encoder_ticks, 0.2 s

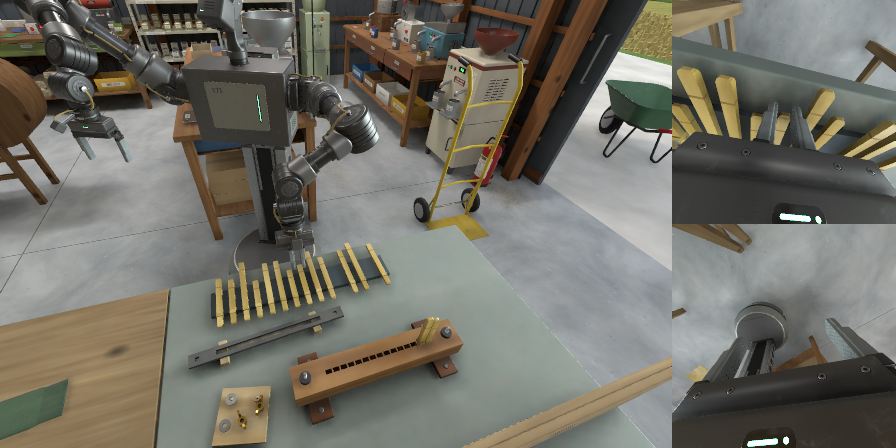R joints -24 144 28 128 -51 32 165, 409 -333 270, 0 0 -100, 0 -100 0, 110. L joints 99 31 -123 102 -61 -15 2, 569 281 22, 27 11 -96, -39 92 0, 19. Torso joints 708. Base. Camera 1182 439 769, -74 -5 -67, -9 100 3
1779,3691,2370,3501,1469,2410,3922,110,3176,2400,649,3210,1348,1876,2075,19,708,0,0,2048

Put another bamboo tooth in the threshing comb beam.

1779,3691,2370,3502,1469,2410,3922,110,3175,2400,649,3210,1349,1875,2075,0,708,0,0,2048
